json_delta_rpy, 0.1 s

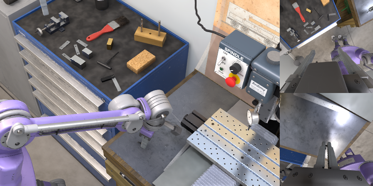R 424 -119 27, -11 12 -99, -73 -68 0, 7. L 226 288 377, 0 0 -100, 0 -100 0, 80. Camera 157 -798 1182, 22 60 -77, 94 -35 -1

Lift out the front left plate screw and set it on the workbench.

{"right": {"position": {"x": 0.1, "y": 0.1, "z": -3.0}, "grip": 0.00}}
